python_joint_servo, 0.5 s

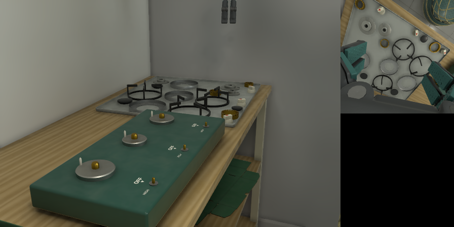R joints 151 -9 -47 120 35 -51 -66, 523 -516 304, 0 0 -100, 0 100 0, 112. Torso joints 645. Camera 522 898 417, 15 -94 -32, -99 -15 -1
arm.servo_j([2.639, -0.154, -0.829, 2.096, 0.610, -0.890, -1.144])
arm.gripper.move(0.112)
torso.move(0.645)

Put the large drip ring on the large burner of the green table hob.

arm.servo_j([2.642, -0.152, -0.830, 2.099, 0.609, -0.887, -1.146])
